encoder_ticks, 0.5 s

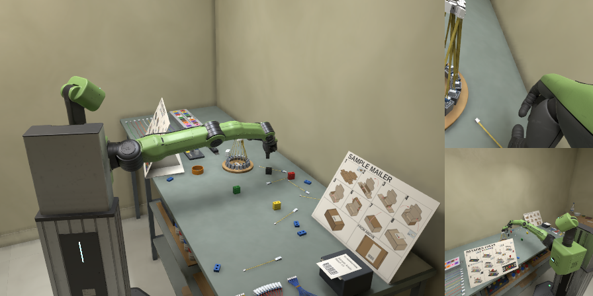R joints -55 107 29 42 120, 413 -790 68, 7 -12 -99, 93 -34 11, 6, tips 17 32 107, 18 62 108, 6 44 74, -10 40 66. Torso joints 524. Base. Camera -1348 -400 913, 91 -8 -41, -9 -100 -1
1420,3267,2381,2527,3414,6,17,32,107,18,62,108,6,44,74,-10,40,66,524,0,0,2048

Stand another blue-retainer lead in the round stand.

1422,3244,2537,2354,3554,6,17,31,107,18,62,108,6,44,74,-10,40,66,524,0,0,2048
